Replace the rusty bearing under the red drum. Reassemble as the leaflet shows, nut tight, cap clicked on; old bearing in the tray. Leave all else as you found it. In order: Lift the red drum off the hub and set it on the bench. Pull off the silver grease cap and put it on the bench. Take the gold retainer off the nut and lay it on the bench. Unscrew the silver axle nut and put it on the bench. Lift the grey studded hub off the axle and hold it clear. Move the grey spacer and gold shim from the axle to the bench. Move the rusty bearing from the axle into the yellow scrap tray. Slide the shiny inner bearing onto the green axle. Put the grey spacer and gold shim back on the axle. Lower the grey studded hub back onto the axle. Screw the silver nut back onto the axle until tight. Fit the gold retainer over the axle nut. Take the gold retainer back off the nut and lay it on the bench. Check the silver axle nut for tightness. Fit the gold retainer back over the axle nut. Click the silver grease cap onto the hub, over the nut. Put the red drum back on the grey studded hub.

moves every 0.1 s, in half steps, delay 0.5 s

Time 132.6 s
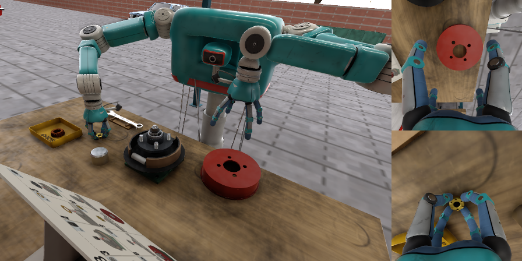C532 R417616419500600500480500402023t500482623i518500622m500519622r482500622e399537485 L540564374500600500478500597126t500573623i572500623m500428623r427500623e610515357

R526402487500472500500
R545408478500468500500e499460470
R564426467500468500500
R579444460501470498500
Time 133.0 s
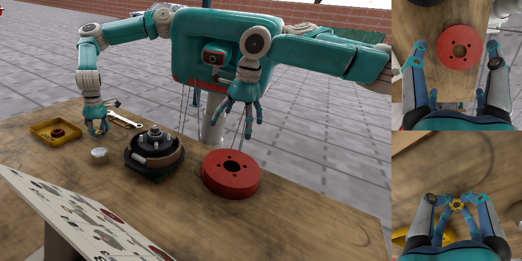C532 R417608419500600500487500401022t500483622i518500622m500518622r482500622e397533485 L540564374500600500478500597126t500573623i572500623m500428623r427500623e610515357

R587458456501472498500
R591466453500472500500
R592468455500474500500
R591468453500474500500
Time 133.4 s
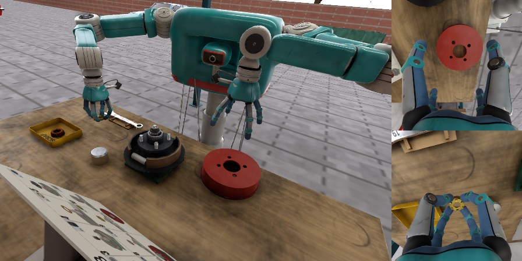C532 R428588413500600499513499401022t500483622i518500622m500518622r482500622e397525480 L540564374500600500478500597126t500573623i572500623m500428623r427500623e610515357

R591468453500474500500
R592468455500472500500
R592468455500472500500e560486420
R591470453498474499500e564484425
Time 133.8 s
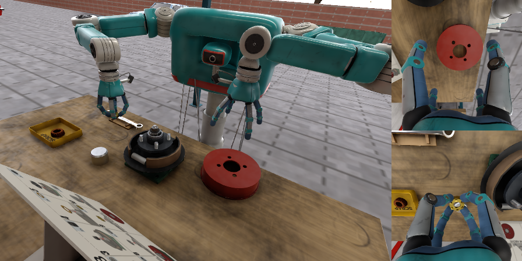C532 R445581404500600500530500405022t500483622i518500622m500518622r482500622e403525463 L540564374500600500478500597126t500573623i572500623m500428623r427500623e610515357

R582478459498476499500e561488437
R567490466500480500500
R540508481499488502500
R513522495
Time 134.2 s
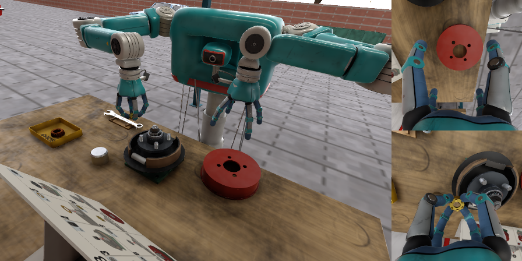C532 R467574392500600500551500414022t500483622i518500622m500518622r482500622e414524445 L540564374500600500478500597126t500573623i572500623m500428623r427500623e610515357

R501518503498500499500
R501506503
hold
hold
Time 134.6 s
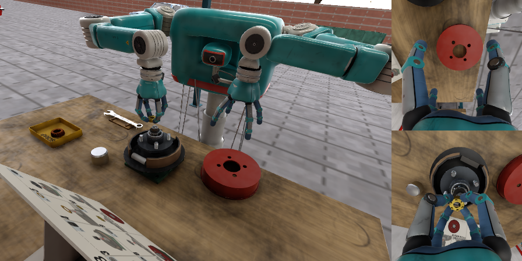C532 R479573386500600500561501421022t500483622i518500622m500518622r482500622e425522435 L540564374500600500478500597126t500573623i572500623m500428623r427500623e610515357

R499506502
R500514500
R502518501
R502514501
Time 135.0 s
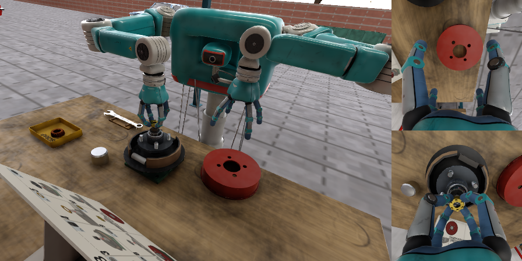C532 R479576386500600500561500421022t500483622i518500622m500518622r482500622e425524435 L540564374500600500478500597126t500573623i572500623m500428623r427500623e610515357

R501508503
hold
hold
R500498500
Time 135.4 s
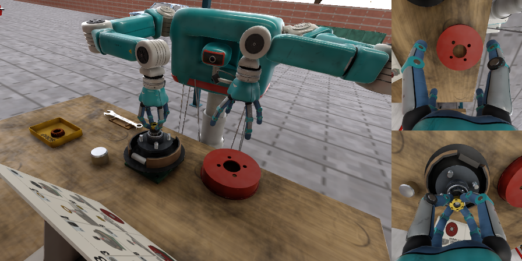C532 R479579386500600500561500421022t500483622i518500622m500518622r482500622e425526435 L540564374500600500478500597126t500573623i572500623m500428623r427500623e610515357

hold
Rt500507497i489500495m500489495r511500495
Rt500502499i496500499m500496499r504500499
Rt500499500i501500500m500501500r499500500
Rt500498500i502500500m500502500r498500500
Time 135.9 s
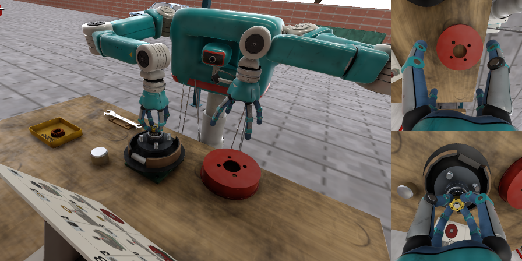C532 R479580386500600500561500421022t500483622i518500622m500518622r482500622e426526435 L540564374500600500478500597126t500573623i572500623m500428623r427500623e610515357

Rm500502500r498500500
hold
R501496503t500497500i503500500m500503500r497500500
R499482502500506500500t500495500i505500500m500504500r495500500
R490472500500512500500m500504500
R461478500500522500500t500488501i512500501m500512501r488500501
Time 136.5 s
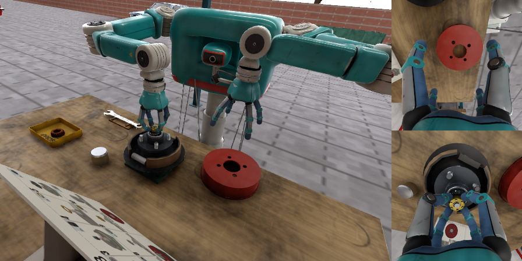C532 R479580386500600500561500421027t500480622i520500622m500520622r480500622e426526435 L540564374500600500478500597126t500573623i572500623m500428623r427500623e610515357

R431492498500530500500t500485501i515500501m500516501r484500501
R409508498500534500500i513500500
R400520496500534500500t500493500i508500500
R399524495500534500500
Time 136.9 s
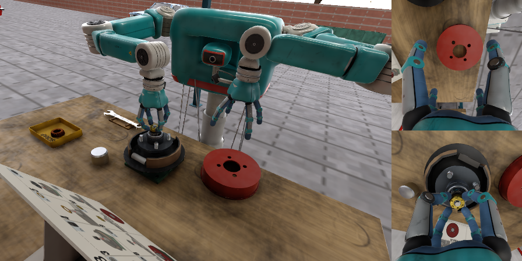C532 R477577386500600500556500417036t500475623i525500623m500524622r475500622e425525436 L540564374500600500478500597126t500573623i572500623m500428623r427500623e610515357

R399524495500534500500
R400530496499532502500
R406540498499530502500
R426560498500524500500e491520520
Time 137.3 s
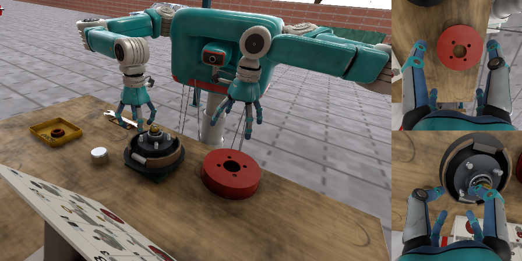C532 R457580385500600500534500406064t500461623i538500623m500539623r461500623e417526443 L540564374500600500478500597126t500573623i572500623m500428623r427500623e610515357

R450574499500516500500
R476566500499508502500
R492546502
R499522502
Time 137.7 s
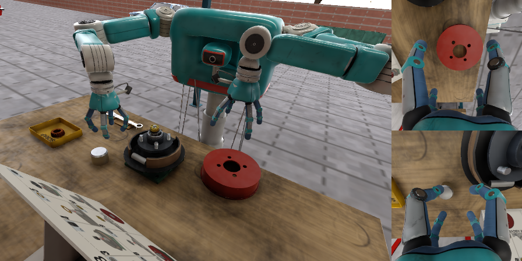C532 R436588384500600500511500401066t500460623i539500623m500539623r461500623e411529451 L540564374500600500478500597126t500573623i572500623m500428623r427500623e610515357

hold
hold
hold
hold
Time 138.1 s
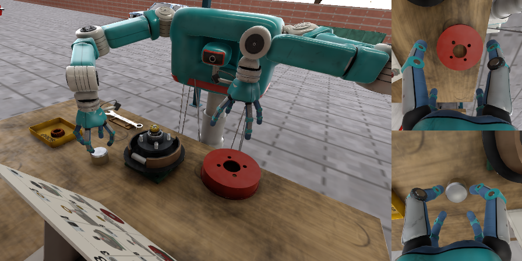C532 R431601383500600500505500400066t500460623i539500623m500539623r461500623e412534452 L540564374500600500478500597126t500573623i572500623m500428623r427500623e610515357

R502506501
R503516502
R505532503
R503538502
R502534501
R500522500t500504500i496500500m500496500r504500500
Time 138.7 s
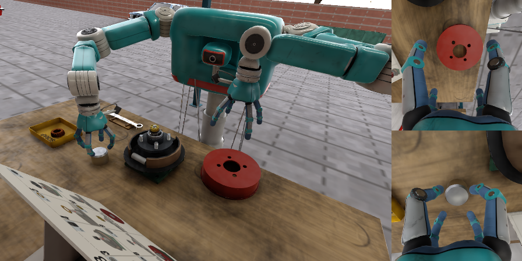C532 R431602383500600500505500400066t500460623i539500623m500539623r461500623e412535452 L540564374500600500478500597126t500573623i572500623m500428623r427500623e610515357

R502510501t500512500i488500500m500488500r512500500
R501504503t500512500i488500500m500488500r512500500
R501500503t500508498i489500497m500488497r512500497
Rt500516493i476500490m500476490r524500490
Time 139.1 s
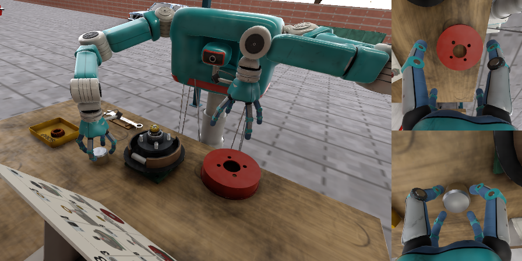C532 R432609384500600500505500400066t500460623i539500623m500539623r461500623e414539452 L540564374500600500478500597126t500573623i572500623m500428623r427500623e610515357

Rt500525487i464500480m500464480r536500480
Rt500527487i463500479m500463479r537500479
Rt500520491i471500486m500470486r529500486
Rt500507498i490500497m500489497r510500497
